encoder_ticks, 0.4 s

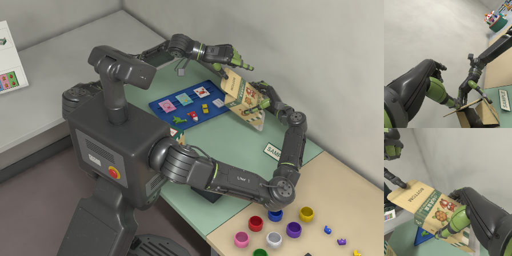R joints 49 51 -43 85 142 -50 -19, 530 -154 232, -20 90 -38, 84 36 42, 96, tips 15 -14 122, 20 98 125, 4 96 125, -13 95 121, -27 94 107. L joints 76 13 -49 108 57 -57 5, 468 -135 375, 46 -49 -74, -13 78 -61, 69, tips 15 10 123, 15 -104 124, 6 -44 74, -10 -41 66, -21 -39 60. Torso joints 364. Base. Camera -682 -845 1396, 57 45 -69, 61 -79 -2
2604,2627,1558,3011,3660,1480,1828,96,15,-14,122,20,98,125,4,96,125,-13,95,121,-27,94,107,2908,2199,1486,3272,2692,1399,2108,69,15,10,123,15,-104,124,6,-44,74,-10,-41,66,-21,-39,60,364,0,0,2048

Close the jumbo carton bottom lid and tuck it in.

2599,2625,1562,3009,3664,1479,1823,81,13,-6,123,21,88,127,4,92,125,-13,93,122,-28,91,109,2830,2269,1486,3328,2694,1438,2073,69,15,10,124,16,-103,125,6,-44,74,-10,-41,66,-21,-39,59,364,0,0,2048
